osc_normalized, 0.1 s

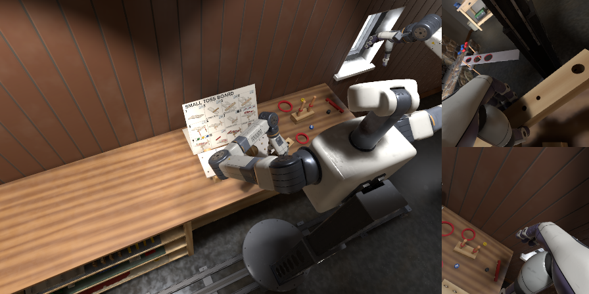R 426 -441 598, 0 0 -100, 100 0 0, 96, tips 15 -12 123, 21 106 124, 4 106 125, -13 107 122, -28 104 102. L 330 13 165, 1 0 -100, 94 33 1, 35, tips 16 -21 124, 20 -70 126, 4 -70 125, -13 -70 121, -28 -68 109. Base. Camera -200 616 1362, 48 -27 -84, -40 -91 6

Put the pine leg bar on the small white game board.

[0.000, 0.000, 0.000, 0.000, 0.000, 0.000, -1.00, 0.000, 0.000, 0.000, 0.000, 0.000, 0.000, 0.000, 0.000, 0.000, 0.000, 0.000, 0.000, 0.000, 0.000, 0.000, 0.070, -0.020, 0.010, 0.000, -0.002, 0.157, 0.58, 0.000, 0.000, 0.000, 0.000, 0.000, 0.000, 0.000, 0.000, 0.000, 0.000, 0.000, 0.000, 0.000, 0.000, 0.000, 0.000, 0.000, 0.000]
